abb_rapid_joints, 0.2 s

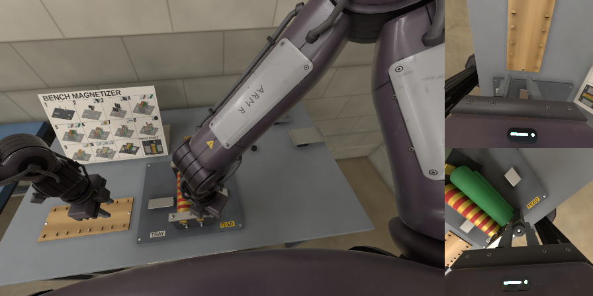R joints 127 -7 -128 123 -36 12 -111, 295 16 975, 0 -1 -100, -59 -81 1, 25. L joints 106 77 -126 123 -71 -8 -135, 349 328 942, 0 0 -100, 100 2 0, 33. Torso joints 809. Base. Camera 127 -6 1511, 58 -7 -81, -12 -99 0
T_ROB_R: MoveAbsJ [127.4,-7.4,-128.3,122.5,-36.4,12.4,-111.4], vmax, fine, tool0;
T_ROB_R: g_MoveTo 25.2;
T_ROB_L: MoveAbsJ [106.5,77.3,-126.2,123.2,-70.9,-8.0,-135.4], vmax, fine, tool0;
T_ROB_L: g_MoveTo 32.7;
Set_torso [809.0];
Set_base [0.0,0.0,0.0];

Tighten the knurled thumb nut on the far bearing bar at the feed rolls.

T_ROB_R: MoveAbsJ [125.6,-5.8,-127.4,122.6,-38.4,11.4,-101.1], vmax, fine, tool0;
T_ROB_R: g_MoveTo 0.0;
T_ROB_L: MoveAbsJ [106.4,77.2,-126.1,123.2,-70.9,-8.0,-135.4], vmax, fine, tool0;
Set_base [0.2,-0.2,0.0];
